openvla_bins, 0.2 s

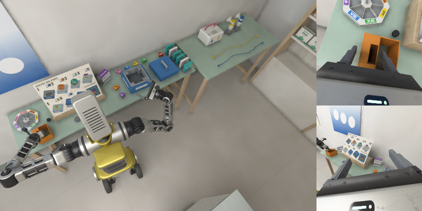R -124 -130 1321, -91 -37 20, 39 -91 13, 110. L -917 221 1440, -41 -4 91, 80 -49 34, 70. Base. Camera 1509, 8 -48 -87

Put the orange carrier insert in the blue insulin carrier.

128 128 128 128 128 128 255 127 129 131 128 128 128 162 128 128 128
